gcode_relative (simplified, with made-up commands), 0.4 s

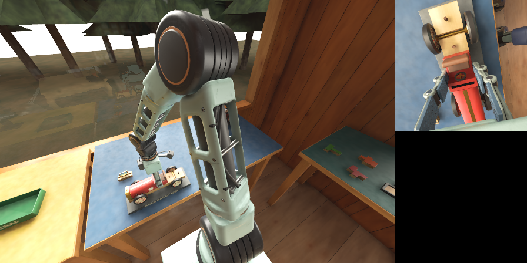R 382 116 85, 1 1 -100, -100 -1 -1, 51. Base. Camera -5 97 677, 68 -34 -65, -45 -89 0

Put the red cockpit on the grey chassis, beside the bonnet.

G91 G1 X0.0 Y0.2 Z-0.4 A0.0 B0.0 C0.0 S66.4
